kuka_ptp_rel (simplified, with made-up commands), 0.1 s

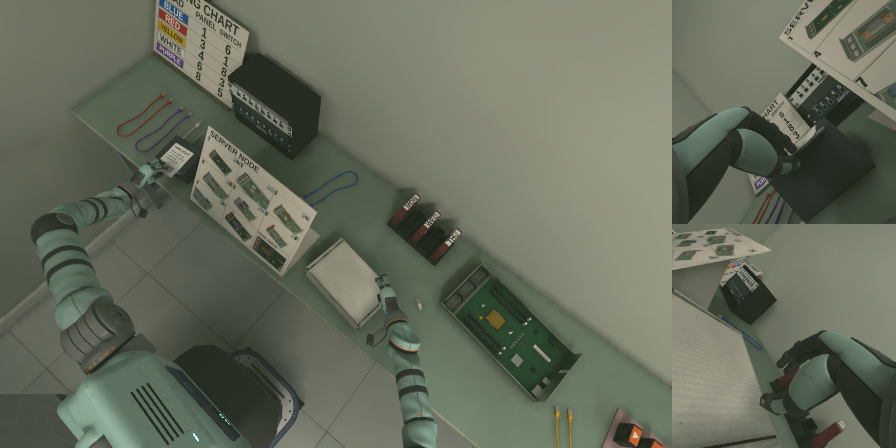R joints 60 49 -79 79 4 7 67, 580 -100 990, 34 40 -85, 55 65 53, 36, tips 13 15 104, 17 63 105, 4 64 105. L joints 17 80 -76 59 75 62 1, 401 674 940, 72 13 -68, -67 -13 -73, 5, tips 13 -30 105, 18 -47 106, 3 -49 105. Torso joints 369. Base. Camera 197 -113 2149, 35 19 -92, 67 -73 10

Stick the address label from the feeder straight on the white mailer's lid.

R: PTP_REL {A1 0.05, A2 -0.05, A3 -0.04, A4 -0.05, A5 0.01, A6 -0.01, A7 0.02}
R: GRIP(36.1)
L: PTP_REL {A1 0.04, A2 -0.09, A3 -0.03, A4 -0.17, A5 -0.07, A6 -0.02, A7 0.13}
L: GRIP(0.0)
L: SET_thumb({thumb_x 0.6, thumb_y -5.5, thumb_z -2.1})
L: SET_index({index_x -0.5, index_y 3.3, index_z -1.2})
L: SET_middle({middle_x 0.0, middle_y 1.7, middle_z -0.6})
